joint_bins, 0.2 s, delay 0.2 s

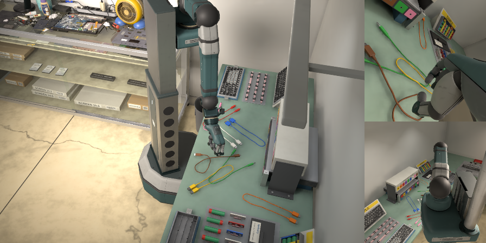R joints 98 68 98 -26 -19, -19 -566 73, -21 -5 -98, 12 -99 3, 13, tips 17 27 106, 17 66 108, 6 43 74. Torso joints 858. Base. Camera -495 -1496 1255, 24 68 -69, 95 -33 0

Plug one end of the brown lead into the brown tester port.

125 119 143 125 158 33 128 128 128 128 128 128 128 128 128 128 128 128 128
